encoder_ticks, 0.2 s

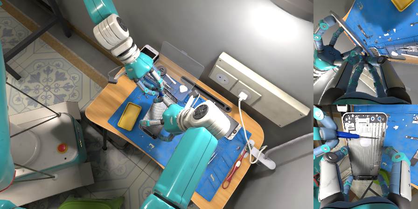R joints 105 52 -72 71 125 -90 134, 571 -142 130, -39 41 -82, -12 -91 -40, 96, tips 0 -55 124, 53 0 124, 0 54 123, -56 0 124. L joints 114 44 -80 103 -116 45 -127, 590 -61 164, 43 -59 -68, -52 46 -72, 4, tips 0 9 123, 9 0 123, 0 -8 123, -10 0 124. Torso joints 43. Base. Camera 474 -329 785, 15 33 -93, 95 -30 5
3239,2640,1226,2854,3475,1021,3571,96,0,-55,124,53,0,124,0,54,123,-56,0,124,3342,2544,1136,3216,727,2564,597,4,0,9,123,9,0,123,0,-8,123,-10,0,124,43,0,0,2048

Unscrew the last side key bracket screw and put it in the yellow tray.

3239,2640,1226,2854,3475,1022,3570,81,0,-39,124,26,0,121,0,25,120,-27,0,122,3341,2543,1135,3213,727,2563,596,0,0,1,118,-4,3,116,0,3,117,4,3,116,43,0,0,2048
